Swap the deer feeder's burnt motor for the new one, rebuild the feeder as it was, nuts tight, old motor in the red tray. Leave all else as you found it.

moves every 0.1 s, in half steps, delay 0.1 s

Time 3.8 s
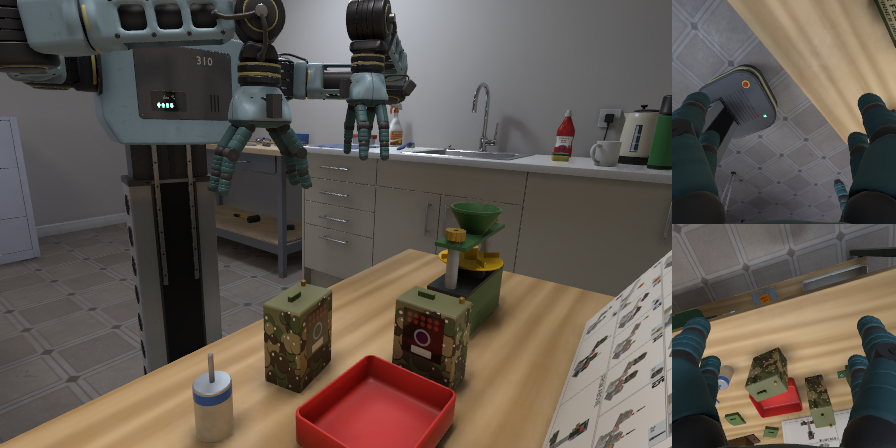C514 R474519395500600500581500558112t519434631i519566631m481566631r481434631e399472381 L515510435500600500515500401112t519566631i519434631m481434631r481566631e532473507

hold
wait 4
L496498501
L494498502
hold
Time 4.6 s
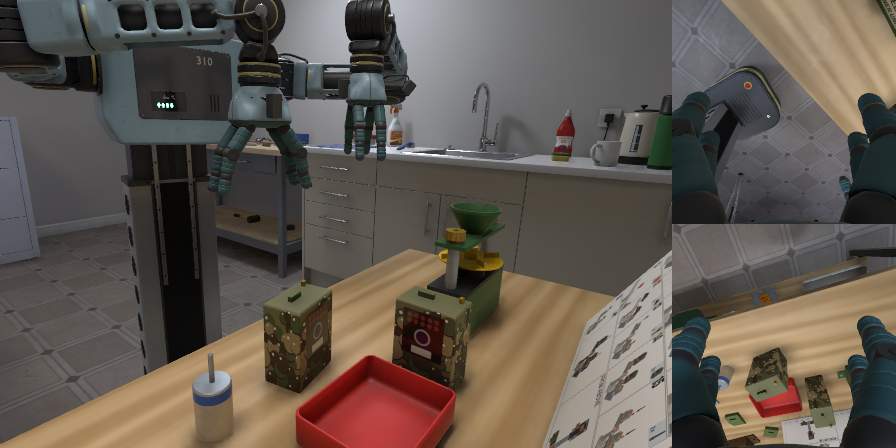C514 R474519395500600500581500558112t519434631i519566631m481566631r481434631e399472381 L515510435500600500513500401112t519566631i519434631m481434631r481566631e532473507

hold
hold
hold
R487494491500482500500t500512500i500488500m500488500r500512500 L484502471500510500500t500488500i500512500m500512500r500488500e498496469
R474490480500464500500 L469506440500520500500e494496435
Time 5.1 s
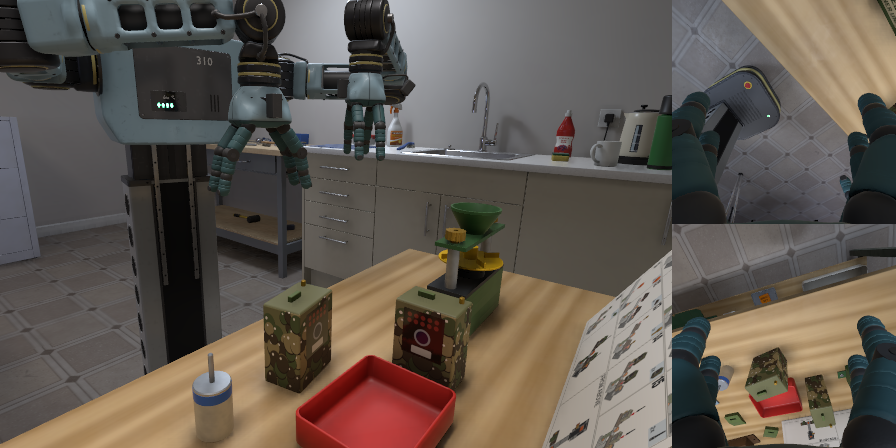C514 R474519394500600500580500560111t519437632i519564632m481564632r481436632e399472381 L514510434500600500512500401111t519563631i519436631m481436631r481564631e532473506

R457486466500448500500t500511500i500489500m500489500r500511500 L451510406500528500500t500489500i500511500m500511500r500489500e484496399
R445482453500442500500t500510499i500490499m500490499r500510499 L440512384500530500500t500489499i500510499m500510499r500490499
R440480448500440500500t500511500i500490500m500490500r500510500 L435512371498532499500t500489500i500511500m500511500r500489500
R440478450500440500500t500511500i500489500m500489500r500511500 L432514369498532499500t500489500i500511500m500511500r500489500
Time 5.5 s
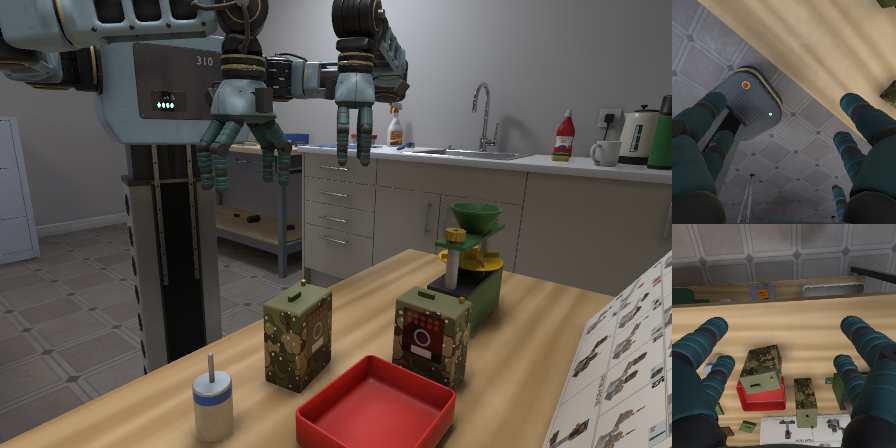C514 R467517388500600500560500580081t519452631i519549631m481549631r481451631e392471378 L507512418499600501497501400081t519547631i519450631m481450631r481549631e529472489

R446480457500438500500t500512500i500489500m500489500r500511500 L437514380498532499500t500488500i500512500m500512500r500488500
R455484465500442500500t500511500i500489500m500489500r500511500 L445512399498530499500t500488500i500511500m500511500r500489500
R469490478500458500500t500512500i500489500m500489500r500511500 L462508432498522499500t500488500i500511500m500511500r500489500
R482494488500476500500t500512500i500489500m500489500r500511500 Lt500488500i500512500m500512500r500488500
